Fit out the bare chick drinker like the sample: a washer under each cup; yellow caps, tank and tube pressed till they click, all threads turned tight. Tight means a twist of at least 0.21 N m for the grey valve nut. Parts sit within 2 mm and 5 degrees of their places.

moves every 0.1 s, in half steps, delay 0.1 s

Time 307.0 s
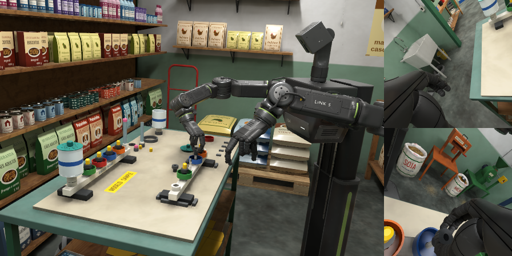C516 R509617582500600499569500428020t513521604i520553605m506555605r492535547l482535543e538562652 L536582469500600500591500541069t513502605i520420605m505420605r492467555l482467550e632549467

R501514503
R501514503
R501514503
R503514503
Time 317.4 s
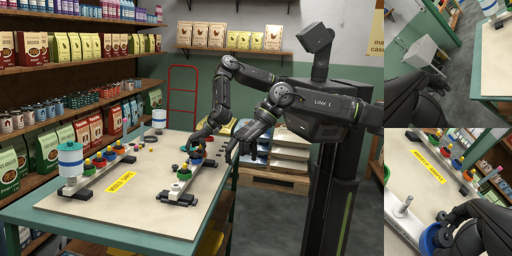C516 R508622582501600501400501501038t512513604i521564605m505562606r491534550l482534545e541539646 L536582469500600500591500541069t513502605i520420605m505420605r492467555l482467550e632549467

R504500501497356501500t500502500i499500500
R506500502498360499500t500502500l501499503e506534595
R503500503497372501500m500499500r500500502l501499502
R499498502496386500500l500500501e505516538
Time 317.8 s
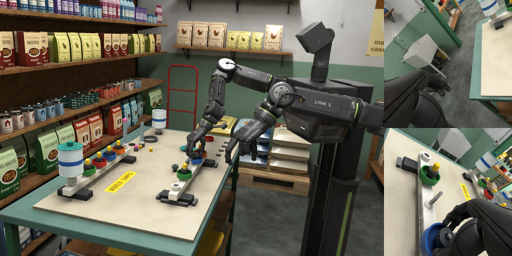C516 R509623582502600502428503430036t512515605i520564605m505564606r491533554l482533549e542543662 L536582469500600500591500541069t513502605i520420605m505420605r492467555l482467550e632549467

R497498501496398500500l500500501
R496496500496398500500
R499498502496394500500
R503498503496382500500
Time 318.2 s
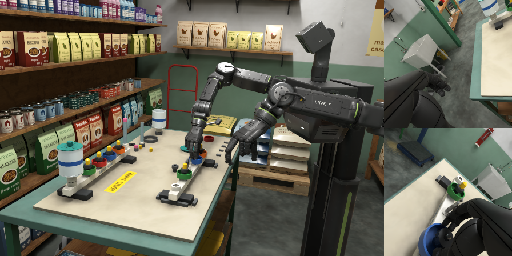C516 R508622581500600502486502401036t512515605i520564605m505563606r491533555l482533550e541551666 L536582469500600500591500541069t513502605i520420605m505420605r492467555l482467550e632549467

R505498504496370499500
R506498502496362499500e485572423
R506498500496356499500e482542386
R506498500494378498500e488512388
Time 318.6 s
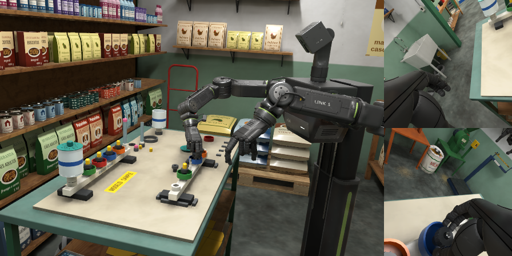C516 R508623582500600501549501413036t512515605i520564605m505563606r491533555l482533550e539565658 L536582470500600500591500541069t513502605i520420605m505420605r492467555l482467550e632549467

R504496500496420499500
R504496501
hold
hold
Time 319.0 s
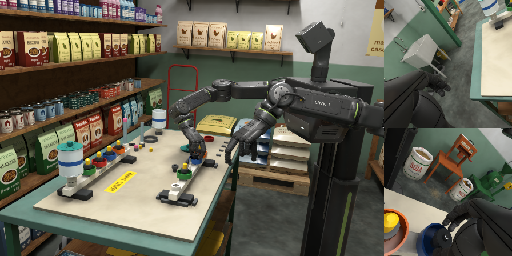C516 R509622581501600499576499434036t512515605i520564605m505563606r491533555l482533550e538564648 L536582469500600500591500541069t513502605i520420605m505420605r492467555l482467550e632549467

hold
R501500503501500503500t500503500i500498500m500496500
R501500503501502503500t500505500i500495500m500494500
R501500503501502503500t500505500m500494500
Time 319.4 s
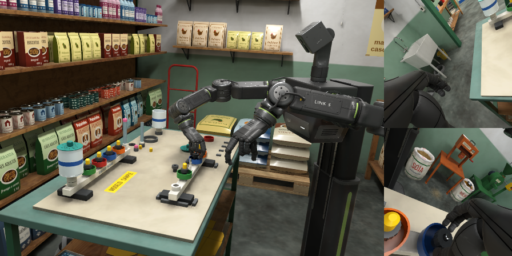C516 R509622581500600500576500435030t512517605i520561605m505559606r491533555l482533550e538564648 L536582469500600500591500541069t513502605i520420605m505420605r492467555l482467550e632549467

Rt500505500i500495500m500494500
Rt500499500i500495500m500494500
R503498503500508500500i500495500m500494500
R501498503500544500500i500495500m500499499
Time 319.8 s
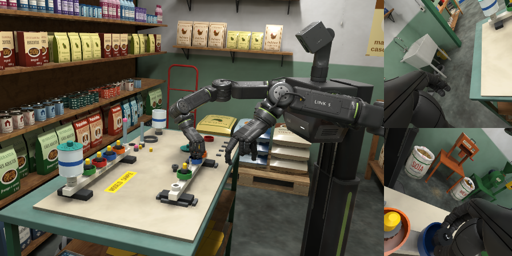C516 R508622581500600500575500434024t512518605i520555605m505553606r491533555l482533550e538564648 L536582469500600500591500541069t513502605i520420605m505420605r492467555l482467550e632549467

R499500502499586502500i500495500
R499500504499620502500i500497500e514466598 Le496500500
R500498504497636501500t501510498i499496498m500494498l500500499
R501496503497634501500t502518496i498492497m500490497r500500498l501500498e517414560
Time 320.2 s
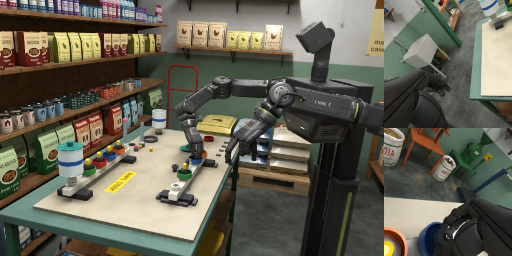C516 R508623581499600502530503405022t512519604i520554606m505554605r491533555l482533550e540560661 L536582470500600500591500541069t513502605i520420605m505420605r492467555l482467550e632549466

R500496500496628500500t502523493i498489496m500486495
R500496500496610500500r500500497l501500498
R502496501496588500500l501500498e520360433
R503496503496570500500r500500498e524372411
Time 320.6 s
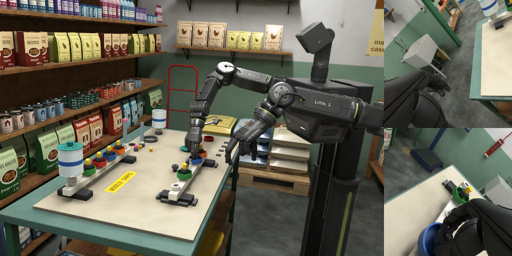C516 R508623581499600502466501406020t512520604i520552605m506552606r492533552l483533547e542541661 L536582470500600500591500541069t513502605i520420605m505420605r492467555l482467550e632549467

R502496505498560499500r500500498l500500498
R503496503498558499500
R503498503498570499500r500500498l500500498e488542530
R501496503497596501500e476590546
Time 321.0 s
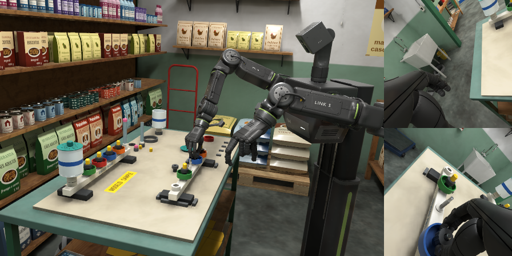C516 R508623581500600502437501422019t511521604i520552605m506553606r492533550l482533545e544532655 L536582469500600500591500541069t513502605i520420605m505420605r492467555l482467550e632549467

R500496504497620503500
R498494506497638503500t505521493i498491497m498486493r500501498l500501499
R500496504499644504500e484532425
R500496504499646502500e494500388
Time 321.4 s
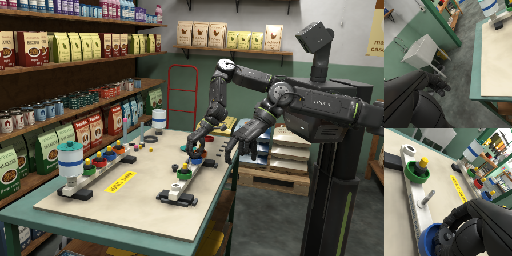C516 R508623582500600500402500480019t512520604i520552605m504553605r492534548l482534544e540543653 L536582469500600500591500541069t513502605i520420605m505420605r492467555l482467550e632549467

R502496505499646502500e505480365
R502496505502646501500e521464352
R504496506502646501500e532466350
R504496506502646501500e543474349
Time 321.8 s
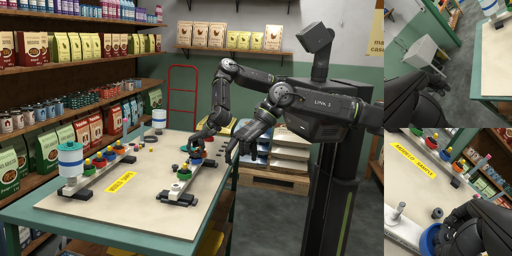C516 R507623582500600500418500557019t513520604i520552605m504552605r492534548l482534544e542539632 L536582469500600500591500541069t513502605i520420605m505420605r492467555l482467550e632549467

R505494504501626503500e543486371
R504494501499584502500m501488495r500501499l500501499
hold
hold
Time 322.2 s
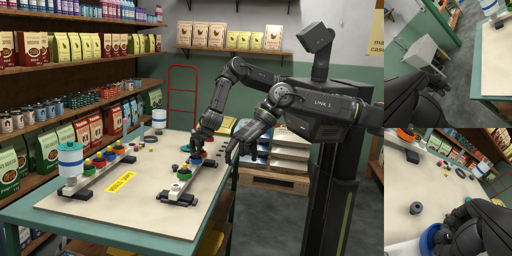C516 R508623582499600500460499592019t512520604i520552605m505553606r492535547l482535543e547537617 L536582469500600500591500541069t513502605i520420605m505420605r492467555l482467550e631549467

hold
Rt502522493i499492497m499487494r499501500
Rt502518495i499493498m499489495
R504496501501500498500t501507499i499497499m500496498r500501500
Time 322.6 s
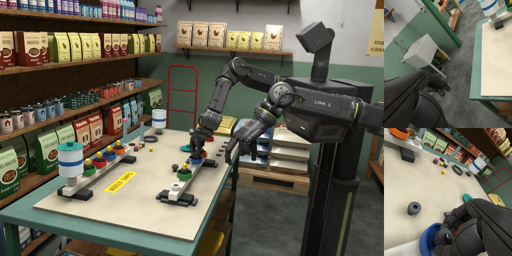C516 R508623582499600500461499592019t512520604i520552605m504553606r491535547l482535543e547537616 L536582469500600500591500541069t513502605i520420605m505420605r492467555l482467550e632549467

R503496503499494497500t500499500i500501500m501500500r501499500
R503496503500460496500t501499500i500501500m501501500e491494529
R503496503499416497500t501498500i500502500m500501500e484482558
R501498503501380498500t500498500i500502500m500502500e481478583
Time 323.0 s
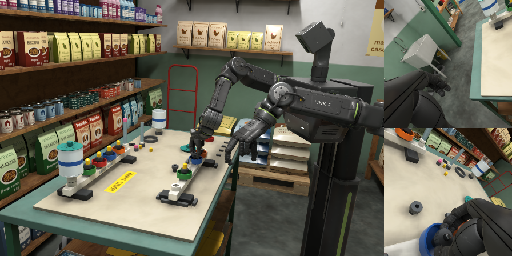C516 R508622582501600500446500584024t513517604i520554605m505554606r492535547l482535543e546536620 L536582469500600500591500541069t513502605i520420605m505420605r492467555l482467550e632549467

R502498501498364499500t499496500i500506500m500506500r500500501l500500501e471496613
R503498499498358499500t500495500i500508500m500509499r500498502l500499502e468518633
R503498499498356499500t500498500r499499504l500499502e470536649
R503498499497356501500t500501500l501499505e481544649
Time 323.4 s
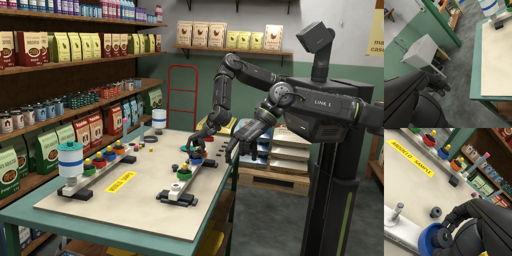C516 R508622582502600501403501523036t512513604i520562605m505563605r492533550l482534544e542536639 L536582469500600500591500541069t513502605i520420605m505420605r492467555l482467550e632549467

R502498501497356501500m500501500r499501505l500500503e492546638
R504498501497356501500i500501500l500500502e501544625
R506500502498358499500t500501500l500500501
R503500503496370499500r500500502l500500501
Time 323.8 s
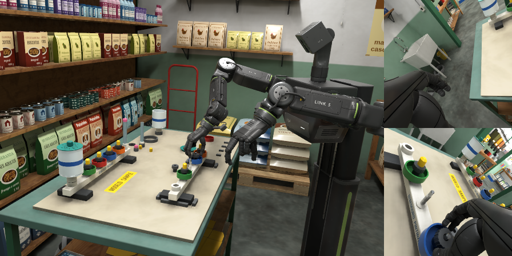C516 R508623582501600502416502446036t512515604i520563605m505564605r491534554l482534548e541542659 L536582469500600500591500541069t513502605i520420605m505420605r492467555l482467550e632549467

R501498503496386500500l500500501e506506534
R497496501496400500500l500500501
R496496499496402500500
R500498500496396500500
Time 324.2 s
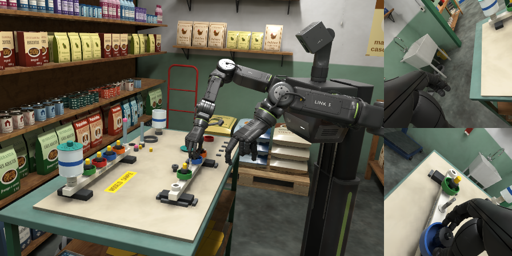C516 R508622582501600503462503408035t512515604i520563605m505564605r491534556l481533549e542546665 L536582469500600500591500541069t513502605i520420605m505420605r492467555l482467550e632549467

R501498503496384499500
R505498504496372499500
R505498504496362499500e484576430
R508498501494356498500e483550395
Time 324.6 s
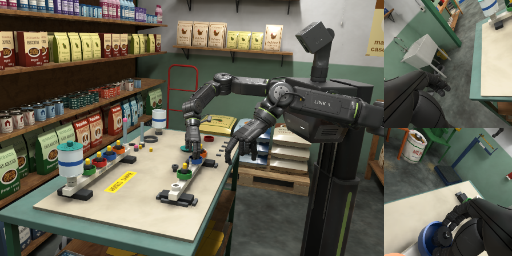C516 R508622582500600502527502404035t512515604i520563605m505564605r491534556l481533549e540562662 L536582470500600500591500541069t513502605i520420605m505420605r492467555l482467550e632549467

R506498500494372498500e485516383
R506496500496412499500
hold
hold
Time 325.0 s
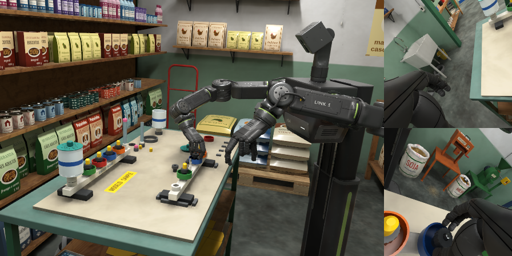C516 R508622581501600500575499433035t512515604i520563605m505564605r491534556l481533549e538564648 L536582469500600500591500541069t513502605i520420605m505420605r492467555l482467550e632549466

hold
hold
Rt500502500i500498500m500498500l501499501
Rt500505500i500495500m500495500
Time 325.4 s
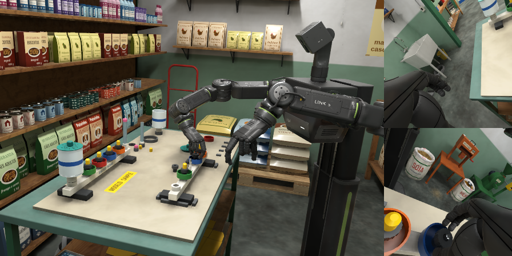C516 R508622582501600500576500435035t512516604i520563605m505563605r491534556l482533549e538564648 L536582469500600500591500541069t513502605i520420605m505420605r492467555l482467550e632549466

R502500501501502503500i500495500m500495500
Rt500504500i500495500m500495500
Rt500499500i500495500m500495500
R501498503500508500500i500495500m500495500
